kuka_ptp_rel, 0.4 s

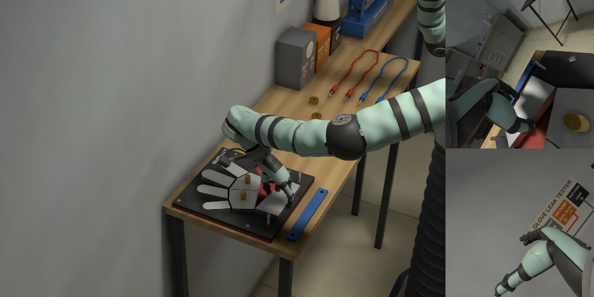R joints 44 15 -14 138 26 -91 149, 480 -72 482, 59 79 17, 81 -59 -5, 81, tips 13 -10 103, 18 89 104, 3 89 105. L joints 58 49 -62 57 144 -138 -121, 453 349 28, -3 -17 -99, 99 -15 0, 29, tips 13 -12 105, 13 -69 105, 6 -38 53. Torso joints 280. Base. Camera -44 1471 1096, 40 -69 -60, -87 -49 -2

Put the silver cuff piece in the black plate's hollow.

R: PTP_REL {A1 0.02, A2 -0.02, A3 -0.02, A4 0.02, A5 -0.01, A6 -0.05, A7 0.01}
L: PTP_REL {A1 -0.13, A2 0.09, A3 0.05, A4 0.21, A5 -0.09, A6 0.11, A7 0.00}
L: GRIP(28.9)
L: SET_thumb({thumb_x -1.5, thumb_y 23.9, thumb_z 5.0})
L: SET_index({index_x -1.9, index_y -23.9, index_z 4.2})
